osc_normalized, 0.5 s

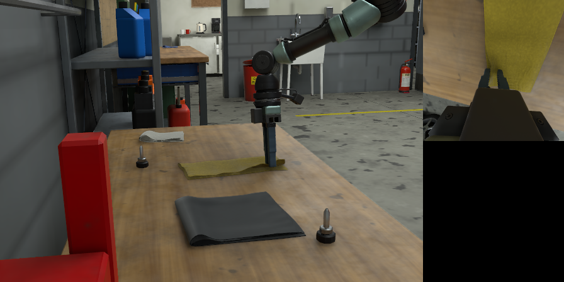R 340 131 767, 6 16 -99, -33 -93 -17, 17. Camera 1037 1028 1104, -49 -84 -24, -86 51 -3

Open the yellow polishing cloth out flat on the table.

[-0.013, -0.039, 0.012, 0.308, -0.113, 0.007, 0.70]
